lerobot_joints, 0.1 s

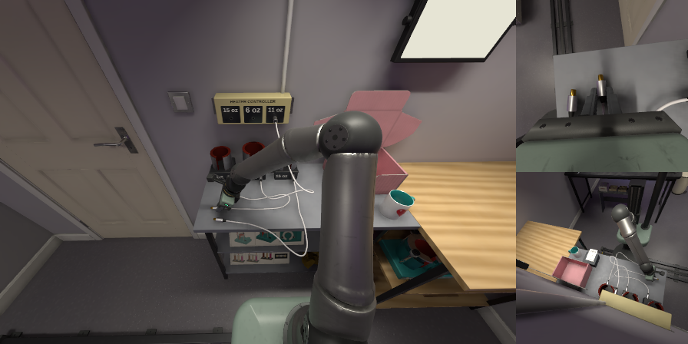R joints 11 35 46 116 2 23 -64, 449 306 866, 2 48 -88, 100 -3 0, 17. Torso joints 453. Base. Head -1 43. Camera 15 149 1470, 73 -1 -68, -1 -100 0
{"j1.pos": 10.8, "j2.pos": 34.8, "j3.pos": 45.9, "j4.pos": 116.4, "j5.pos": 2.3, "j6.pos": 23.2, "j7.pos": -64.0, "grip.pos": 15, "t1.pos": 453.3, "forward.pos": 0.0, "left.pos": 0.0, "turn_left.pos": 0.0, "pan.pos": -0.8, "tilt.pos": 43.0}

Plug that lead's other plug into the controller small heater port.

{"j1.pos": 11.6, "j2.pos": 33.4, "j3.pos": 46.9, "j4.pos": 116.0, "j5.pos": 2.9, "j6.pos": 24.9, "j7.pos": -63.8, "grip.pos": 0, "t1.pos": 453.4, "forward.pos": 0.0, "left.pos": 0.0, "turn_left.pos": 0.0, "pan.pos": -1.0, "tilt.pos": 43.0}
